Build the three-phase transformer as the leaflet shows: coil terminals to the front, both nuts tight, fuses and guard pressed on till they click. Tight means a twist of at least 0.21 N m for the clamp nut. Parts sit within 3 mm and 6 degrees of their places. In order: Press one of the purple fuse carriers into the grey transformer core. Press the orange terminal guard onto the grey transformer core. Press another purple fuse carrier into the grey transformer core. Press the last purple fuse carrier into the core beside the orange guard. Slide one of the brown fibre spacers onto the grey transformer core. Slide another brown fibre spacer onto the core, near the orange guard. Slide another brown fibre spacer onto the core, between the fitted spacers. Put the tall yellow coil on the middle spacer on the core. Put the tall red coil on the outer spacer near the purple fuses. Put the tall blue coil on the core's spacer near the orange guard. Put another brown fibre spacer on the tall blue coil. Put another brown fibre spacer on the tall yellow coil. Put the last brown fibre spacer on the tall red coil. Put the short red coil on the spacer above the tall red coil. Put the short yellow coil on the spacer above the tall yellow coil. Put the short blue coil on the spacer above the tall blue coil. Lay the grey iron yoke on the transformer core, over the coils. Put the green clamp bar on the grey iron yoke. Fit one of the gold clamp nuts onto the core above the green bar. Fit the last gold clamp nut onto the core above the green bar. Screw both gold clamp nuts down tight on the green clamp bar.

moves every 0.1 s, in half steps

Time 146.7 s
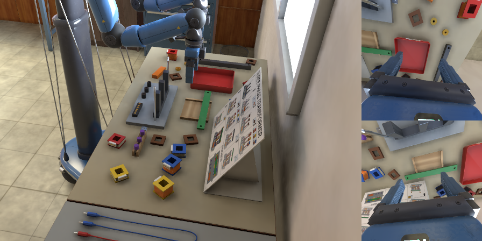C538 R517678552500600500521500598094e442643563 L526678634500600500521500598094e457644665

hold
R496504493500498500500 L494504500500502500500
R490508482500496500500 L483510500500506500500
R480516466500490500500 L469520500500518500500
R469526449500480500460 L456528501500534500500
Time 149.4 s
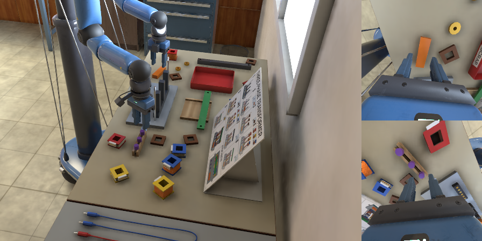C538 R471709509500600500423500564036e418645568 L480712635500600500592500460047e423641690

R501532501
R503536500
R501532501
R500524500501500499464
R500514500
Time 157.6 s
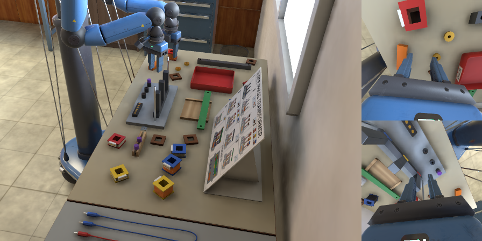C538 R481688580500600502418499557032e403644562 L495709658499600499589500454046e418641679

R547484403497490500500 L556492585501508499500
R547486403497490500500 L556496585501508499500
R547494403497490500500 L558500584503508500500
R547506403497490500500 L555502581503508500500
R549516404497490500500 L545502571503506500500
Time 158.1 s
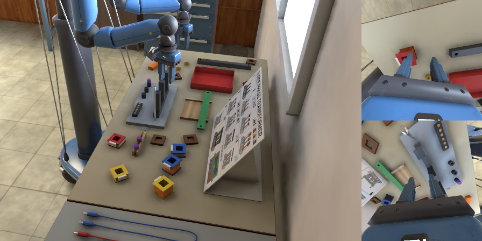C538 R494687554500600501413499549036e415645567 L509708681500600499585500448046e429644670

R544522405497492500500 L536504560
R537524415499494499500 L527504544501502499500
R530520428499496499500 L518500530
R519514445 L507500516
R512510463
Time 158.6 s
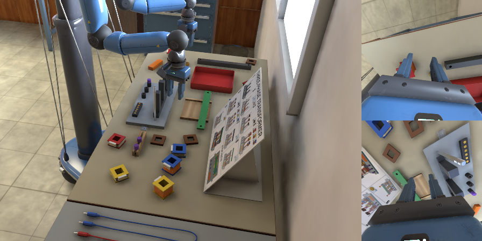C538 R502692535500600501411499545036e428645563 L515709690500600500585500447046e437645670

R504506482
hold
R500500500
hold
hold
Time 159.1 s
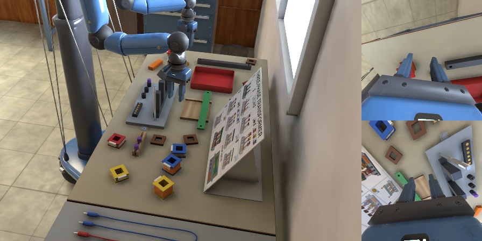C538 R503693533500600500411500545036e429645562 L514709690500600500585500447046e437645670

B498496501
B493489501
B488482502
B484476503
B481469505
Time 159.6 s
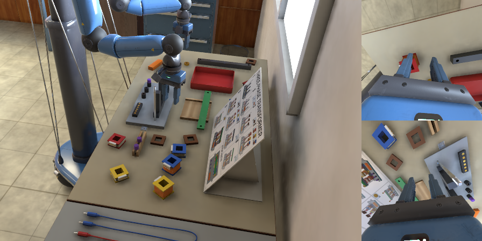C538 R496693527500600500411500545036e423645557 L507709683500600500585500447046e431645664

B478465505
B476462505
B475461505
B475461506
B476462506
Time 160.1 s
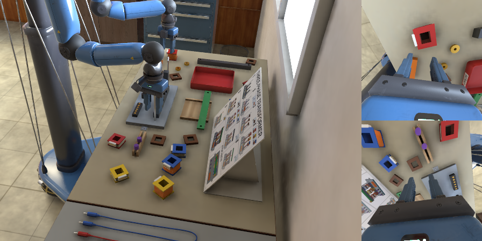C538 R481693510500600500410500543036e408645539 L488709667500600500586500449046e413645647

B478464505
B480469504
B484474503
B488481503
B492488502
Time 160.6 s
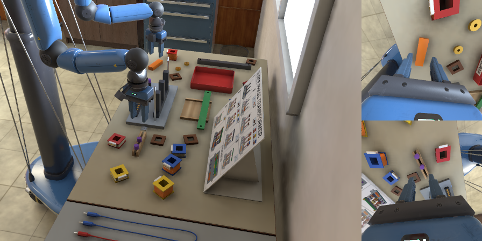C538 R470693499500600501409500541036e396645526 L475709655500600500587500450046e399645634

hold
hold
hold
hold
hold
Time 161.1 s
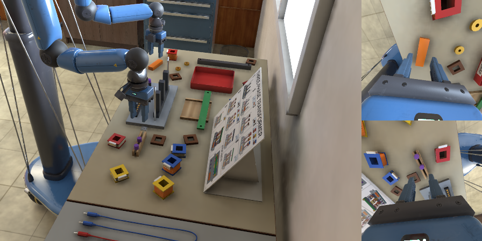C538 R470693499500600500409500541036e395645525 L475709656500600500587500450046e398645633

hold
hold
hold
L501500501
hold
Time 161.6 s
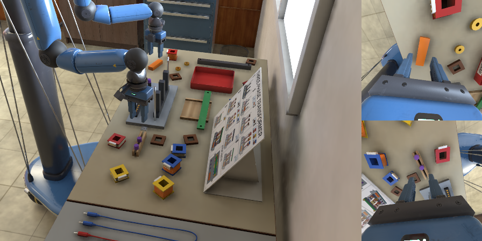C538 R470693499500600500409500541036e395645525 L475709655500600500587500450046e398645633

L500502500
L499512499
L499526499
L500544497
L500556497
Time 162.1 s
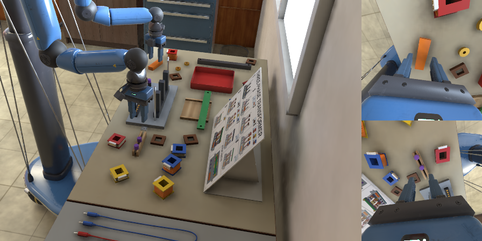C538 R470693499500600500409500541036e395645525 L475717655500600500587500450046e399645633

L501548499
L500534500500500500460
L500518500500500500460
L500506500500500500460
hold
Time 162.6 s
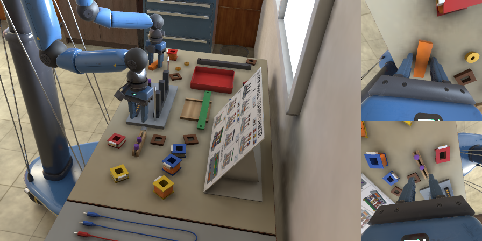C538 R470693499500600500409500541036e395645525 L475723655500600500587500450042e401645633

hold
L500500500500500500465
hold
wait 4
R500508500 L499486499
R499520499 L499470499501500499500
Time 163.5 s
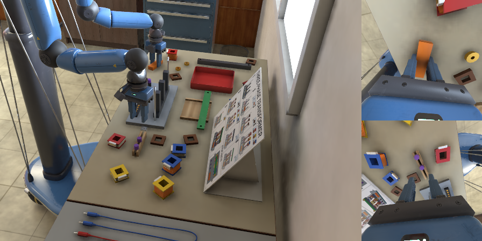C538 R470693499500600500409500541036e395645525 L475722655500600500587500450028e400645633

R497532500 L499458499
R499540499 L497454494
R499546499 L496460479
R500544500 L496468459
R500534500 L492472435500496500500
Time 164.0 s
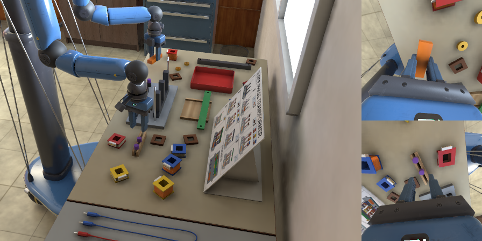C538 R470704499500600500409500541036e394645525 L474711650500600501587500451028e396645633

R500524500 L489478415499494501500
R499512499 L488484405497492500500
L488486400497490500500
L485490397499490501500
L486492395500488500500
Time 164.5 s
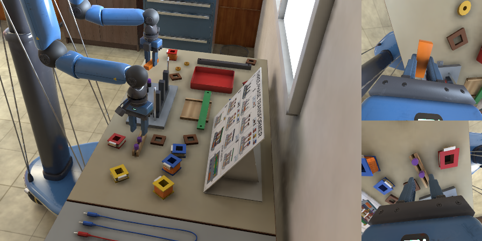C538 R470708498500600500409500541036e394645525 L471707624500600501591500458028e392644636

L488494397499486499500
L488496397497488500500
L486500395499488501500
L488502394499486501500
L488504397497486500500
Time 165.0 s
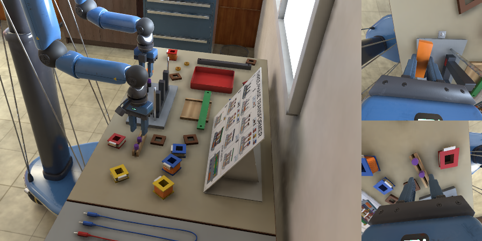C538 R470708498500600500409500541036e394645525 L468706596500600501595500469028e400645637

L488506397497488500500
L489508395499488501500
L489510395499488501500
L488514397497490500500
L488518400497492500500
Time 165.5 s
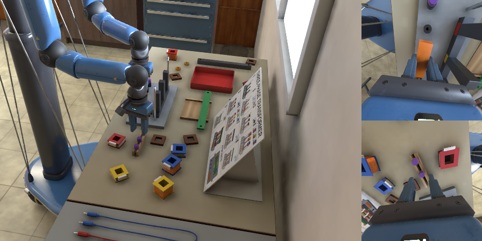C538 R470708498500600500409500541036e394645525 L464709567500600501598500479028e411645626

L489516412499494501500
L492514429500496500500
L493512448
L497508463497498500500
L500504483
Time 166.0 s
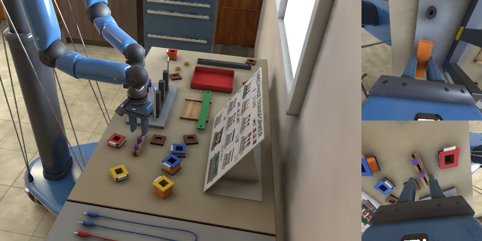C538 R470708498500600500409500541036e394645525 L462713550500600501599500483028e417642615

hold
hold
L500502500
L500508500
L500512500
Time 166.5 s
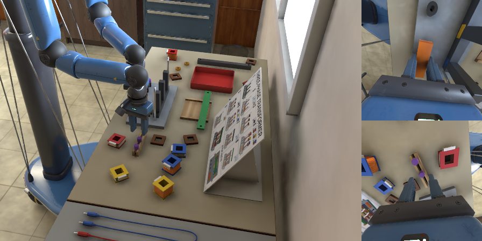C538 R470708498500600500409500541036e394645525 L462714549500600500599500483028e418642614

L500516500
L500518500
L500518500
L500520500
L500518500
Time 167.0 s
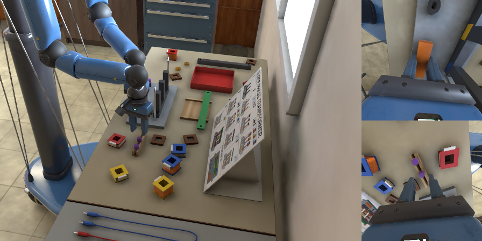C538 R470708498500600500409500541036e394645525 L463719549500600500599500483028e418642613

L500510500
hold
hold
hold
L501502501
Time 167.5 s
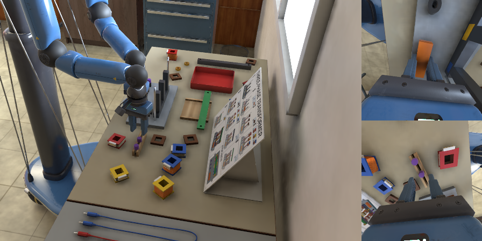C538 R469708499500600500409500541036e394645525 L462719549500600500599500483028e418641613

L499496501
hold
hold
hold
R499508501
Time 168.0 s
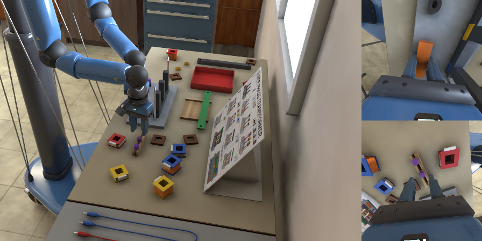C538 R470708498500600500409500541036e394645525 L462719549500600500599500483028e418642613

R499520501
R499530501
R499536501
R497532503
R499524501499500499464 L500496500501500499515
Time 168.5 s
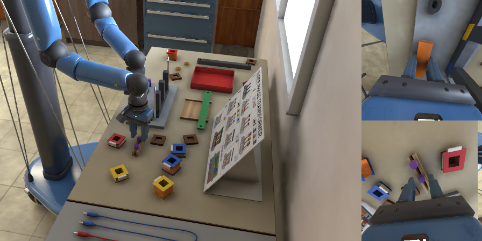C538 R470716499500600500409500541036e395645525 L462719549500600500599500483028e418642613

R499514501
hold
hold
hold
L499500501
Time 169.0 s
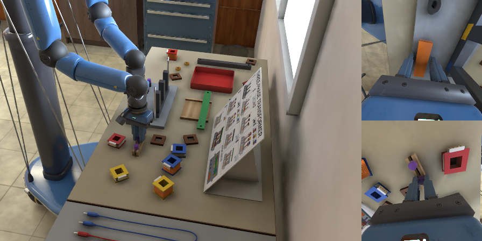C538 R469718499501600500409501541016e395645525 L462719549500600500599500483043e418641613

R500500500
hold
hold
R500488497 L500488500500500503500
R500474497501500501500 L500474503
R499468504 L501470510
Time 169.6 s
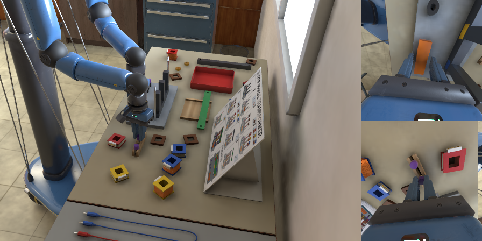C538 R470714498500600500409500541015e395645525 L462715550499600500599501483043e418642614

R497468514 L501474524500498500500
R491474537 L505478548500494500500
R490480561 L510482572500492500500
R487482581 L514482591500488500500
R484482595 L519482602500486500500
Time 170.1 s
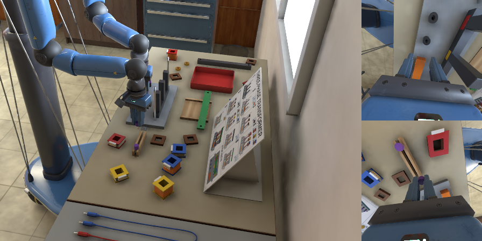C538 R467708513500600500409500541015e389645527 L465709567499600499600501491043e412644624

R484486603 L522484605500482500500
R485488605 L523484606501480499525
R488492605 L531486605503480500500
R494496605 L536488602503480500500
R501498606 L543490601501478499500
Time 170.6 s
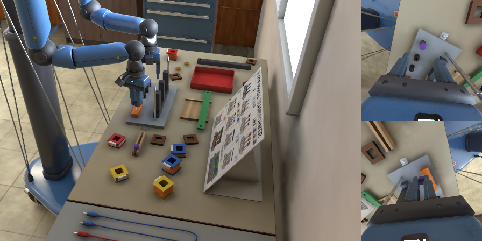C538 R463705542500600499409500541015e385645528 L473705596499600499600501509068e404645634

R508498608 L548494599501478499500
R515498606 L553498591503480500500
R519500605 L558504581503482500500
R519504605 L566514570500484500500
R516506602 L575522561500486500500
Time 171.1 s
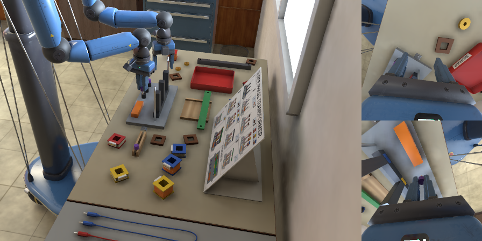C538 R467706571500600500409500541015e395645533 L488707619499600499596501527068e408645633

R514506591 L575522553503488500500
R511506576 L566520544503490500500
R508506557 L549514533501494499500
R503504537 L531508520
R500500517 L516504510
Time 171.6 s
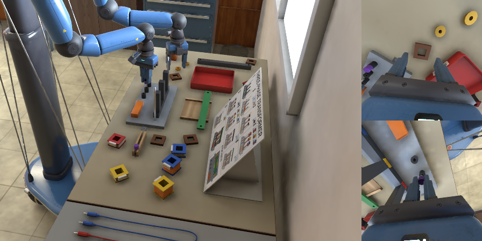C538 R469707587500600500409500542015e404643540 L502711628499600500595501533068e423643633

R500498506
hold
hold
R501506501
R501512501
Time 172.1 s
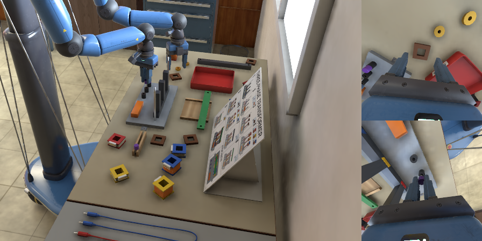C538 R469708587500600500409500541015e404642541 L502711628499600500595501533068e423643633

R501514501
R500516500
R500522500
R500526500
R500528500
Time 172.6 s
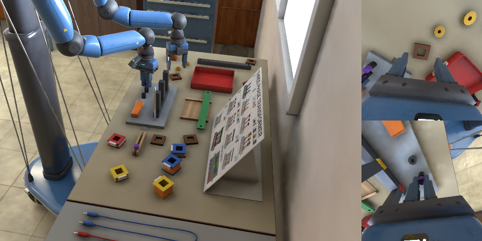C538 R469713588500600500409500541015e405642542 L502711628499600500595501533068e423643633

R500526500
R500522500
hold
hold
hold
R501508499
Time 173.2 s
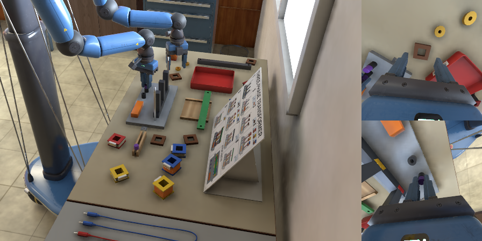C538 R469714588500600500409500541015e405642542 L502711628499600500595501533068e423643633

R501500499
R500498500
hold
hold
R500498500499500499516 L499498499
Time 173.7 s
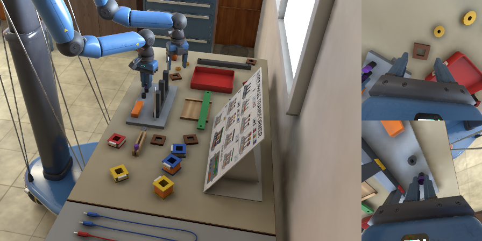C538 R469714588500600500409500541015e405642542 L502711628499600500595501533068e423643633

L496500499500500497500
L497500500
hold
hold
hold
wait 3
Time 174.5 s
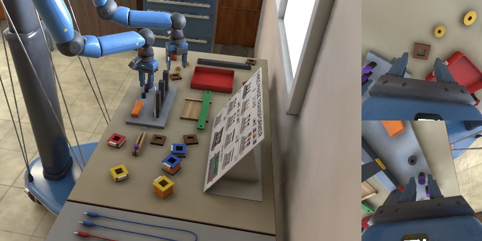C538 R469714588500600500409500541031e405642542 L502711628500600500595500533068e422643633

R500496500
R500486500
R500476497
R497474489
R492476477
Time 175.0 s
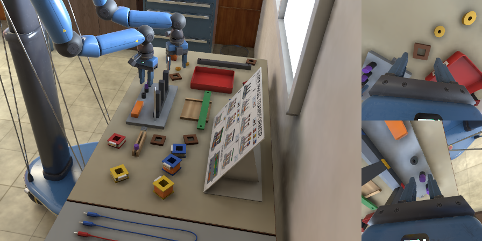C538 R469709586500600500409500542031e404642541 L502711628500600500595500533068e422643633

R486482457
R483488435
R482494416
R484496404
R488496400
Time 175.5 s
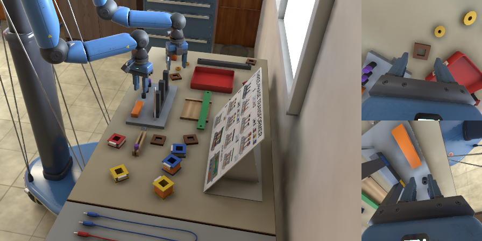C538 R464707565500600500409500541031e393645532 L502711628500600500595500533068e422643633

R492498398
R495500398
R498500398499500499504
R499498397
R499498397
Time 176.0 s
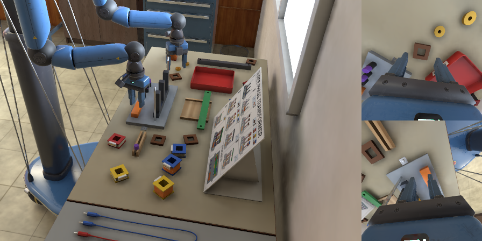C538 R464706537501600501409500541033e384645528 L502711628500600500595500533068e422643633

R502498397
R505498397
R505496397
R506496398
R509498398
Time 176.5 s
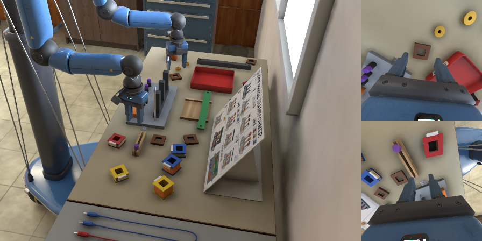C538 R465705509501600501409500541035e386645528 L502711628500600500595500533068e422643633

R513502400
R515506412
R513508428
R510508448
R509506466
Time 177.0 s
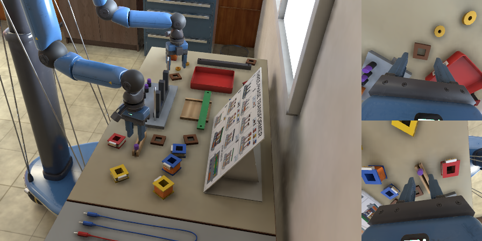C538 R468707489501600500409500541035e395645524 L502711628500600500595500533068e422643633

R504502482
hold
hold
hold
R500510503
R499522501
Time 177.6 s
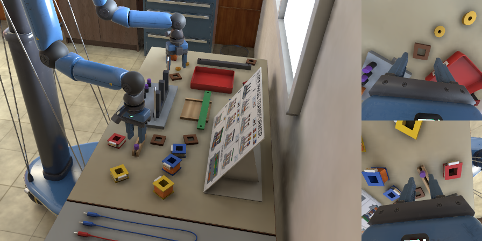C538 R468708488501600500409501541035e396644523 L502711628500600500595500533068e422643633

R499532501500500503500
R499538501
R499534501
R499524501500500500464
R500514500
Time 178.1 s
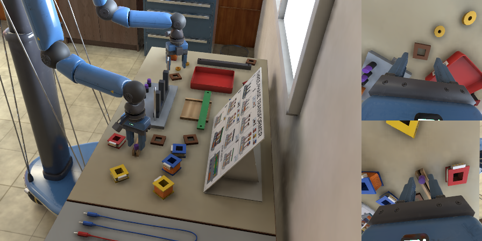C538 R468717488499600500409499541035e397644522 L502711628500600500595500533068e422643633

hold
hold
hold
hold
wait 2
R497486500
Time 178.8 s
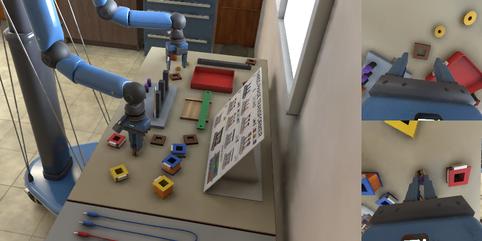C538 R468718488499600500409500541016e397644522 L502711628500600500595500533068e422643633

R497474500500500497500
R499468504 L500500500
R497468514
R496474535
R494482557
